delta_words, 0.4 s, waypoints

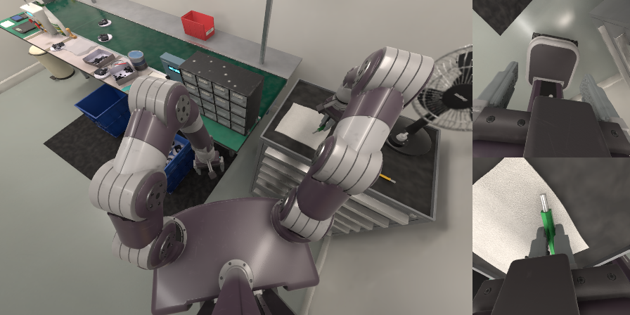R 376 579 463, 0 100 0, 50 0 -87, 14. L -117 722 325, 0 100 0, 99 0 15, 94. Base. Camera 930, 0 88 47, 100 0 0

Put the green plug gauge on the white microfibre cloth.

R left 54 down 29 away 39 ccw 25 close 13 L right 0 tipaway 0 B500500500
